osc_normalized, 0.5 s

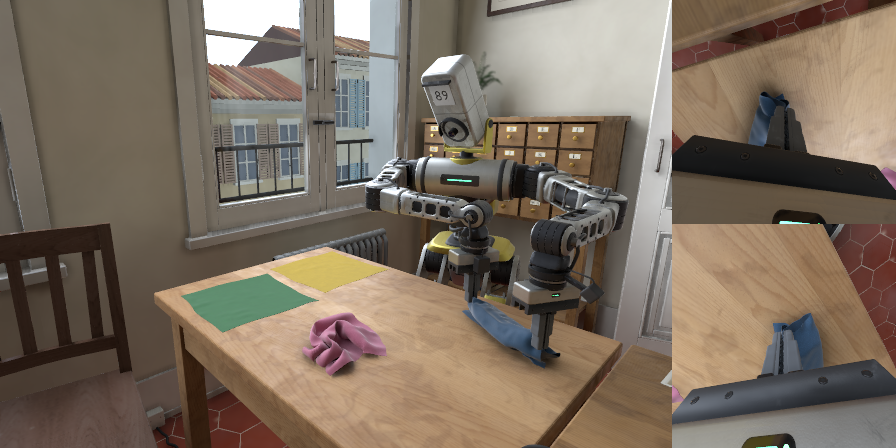R 413 120 783, 0 0 -100, -71 71 0, 3. L 583 289 792, 0 0 -100, 71 -71 0, 2. Base. Camera 1409 320 1210, -84 -49 -24, -50 86 -1

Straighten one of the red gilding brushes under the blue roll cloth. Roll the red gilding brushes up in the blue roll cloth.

[0.004, -0.008, -0.007, 0.000, 0.000, 0.000, 0.93, 0.008, -0.003, -0.003, 0.000, 0.000, 0.000, 1.00, 0.000, 0.000, 0.000]
